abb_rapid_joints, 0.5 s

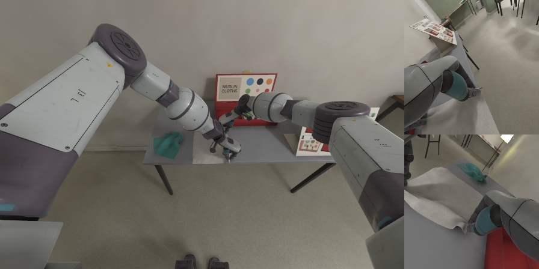R joints 85 30 -104 55 133 -55 -86, 786 -156 38, 1 -1 -100, -1 100 -1, 0, tips 21 47 154, 25 67 156, 9 55 79. L joints 108 4 -143 91 2 6 91, 568 -164 40, 1 -1 -100, -2 100 -1, 0, tips 21 -49 154, 25 -67 156, 9 -56 79. Torso joints 554. Base. Head 0 48. Camera 127 0 732, 67 0 -74, 0 -100 0
T_ROB_R: MoveAbsJ [85.5,29.6,-104.4,55.0,132.7,-54.5,-85.6], vmax, fine, tool0;
T_ROB_R: g_MoveTo 0.0;
T_ROB_R: Set_thumb [21.0,47.5,154.3];
T_ROB_R: Set_index [24.5,67.2,155.8];
T_ROB_R: Set_middle [8.9,55.3,78.9];
T_ROB_L: MoveAbsJ [108.2,3.6,-142.8,91.3,2.0,6.0,90.5], vmax, fine, tool0;
T_ROB_L: g_MoveTo 0.0;
T_ROB_L: Set_thumb [21.4,-49.2,153.7];
T_ROB_L: Set_index [24.6,-66.7,155.6];
T_ROB_L: Set_middle [9.0,-55.7,78.7];
Set_torso [553.9];
Set_base [0.0,0.0,0.0];
Set_head [0.0,47.9];

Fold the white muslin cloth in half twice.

T_ROB_R: MoveAbsJ [85.5,29.8,-104.4,55.3,132.6,-54.4,-85.4], vmax, fine, tool0;
T_ROB_R: Set_thumb [24.3,76.3,143.3];
T_ROB_R: Set_index [30.4,37.3,143.0];
T_ROB_R: Set_middle [8.9,55.1,78.7];
T_ROB_L: MoveAbsJ [108.1,3.5,-142.8,91.2,2.0,6.4,90.5], vmax, fine, tool0;
T_ROB_L: Set_thumb [24.5,-76.3,142.9];
T_ROB_L: Set_index [30.4,-37.8,142.9];
T_ROB_L: Set_middle [9.0,-55.7,78.6];
Set_base [0.2,0.0,0.0];
Set_head [0.1,47.9];
